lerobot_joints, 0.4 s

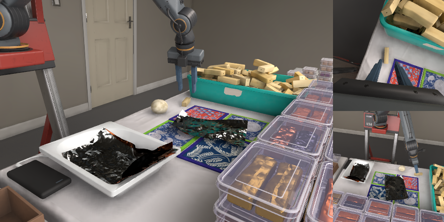R joints -34 39 99 31 38 -90, 539 431 82, -7 34 -94, 98 17 -1, 46. Torso joints 591. Camera 1018 -476 352, -50 79 -34, 84 55 4
{"j1.pos": -33.9, "j2.pos": 38.7, "j3.pos": 99.4, "j4.pos": 31.1, "j5.pos": 38.2, "j6.pos": -90.1, "grip.pos": 36, "t1.pos": 590.8}

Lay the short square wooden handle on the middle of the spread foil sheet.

{"j1.pos": -34.9, "j2.pos": 38.8, "j3.pos": 100.0, "j4.pos": 31.8, "j5.pos": 39.4, "j6.pos": -95.3, "grip.pos": 38, "t1.pos": 590.8}
